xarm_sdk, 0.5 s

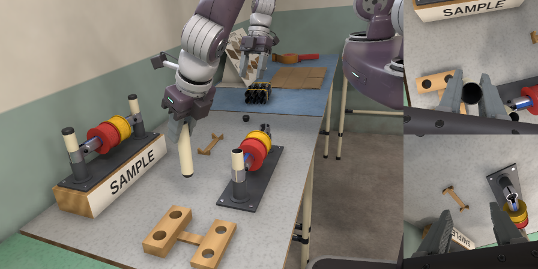R 417 -180 217, 19 33 -92, -87 50 0, 58. L 540 271 212, 39 -26 -89, -57 -82 -1, 27. Base. Camera 341 853 476, 23 -88 -41, -97 -21 -10
right.set_servo_cartesian([416.7, -180.1, 217.3, 179.8, 22.4, -119.9])
right.set_gripper_position(523)
left.set_servo_cartesian([540.4, 271.5, 211.7, -179.5, -27.7, -34.9])
left.set_gripper_position(242)
base.move(0.0, 0.0, 0.0)

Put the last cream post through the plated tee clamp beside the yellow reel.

right.set_servo_cartesian([416.9, -180.5, 217.4, 179.8, 22.5, -119.9])
left.set_servo_cartesian([476.8, 168.0, 267.6, -180.1, -27.7, -44.2])
left.set_gripper_position(156)
base.move(0.2, 0.0, 0.0)
